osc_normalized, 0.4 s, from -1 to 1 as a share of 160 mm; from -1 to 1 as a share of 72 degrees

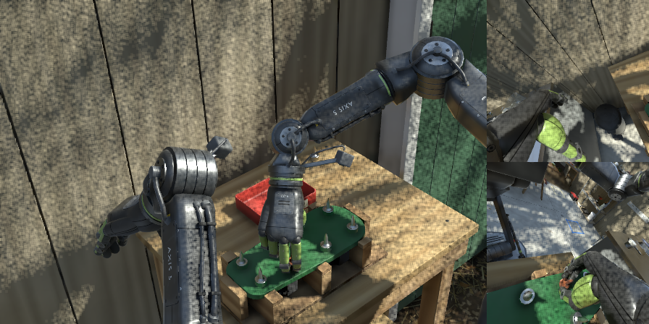R 442 -39 87, -1 0 -100, -38 93 0, 14, tips 16 33 123, 23 62 124, 6 61 123, -10 40 62, -21 39 56. L 550 203 258, 0 0 -100, -100 0 0, 96, tips 15 12 123, 21 -106 124, 4 -106 125, -13 -107 122, -28 -104 102. Base. Camera 32 691 918, 46 -67 -59, -85 -53 -6

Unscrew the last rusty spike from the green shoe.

[-0.007, -0.007, -0.009, 0.010, 0.001, 0.534, 1.00, -0.002, 0.010, 0.001, 0.000, 0.000, 0.000, 0.000, -0.012, -0.002, 0.001, -0.001, -0.016, -0.004, 0.000, -0.008, 0.000, 0.000, 0.000, 0.000, 0.000, 0.000, -1.00, 0.000, 0.000, 0.000, 0.000, 0.000, 0.000, 0.000, 0.000, 0.000, 0.000, 0.000, 0.000, 0.000, 0.000, 0.000, 0.000, 0.000, 0.000]
